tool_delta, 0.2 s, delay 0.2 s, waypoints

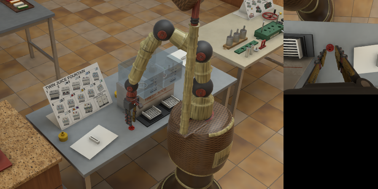R -51 1546 1754, -1 100 1, -69 0 -72, 32. Base. Camera 1616, 1 61 79, 100 -1 0

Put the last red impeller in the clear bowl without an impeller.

R497496530 B500501500
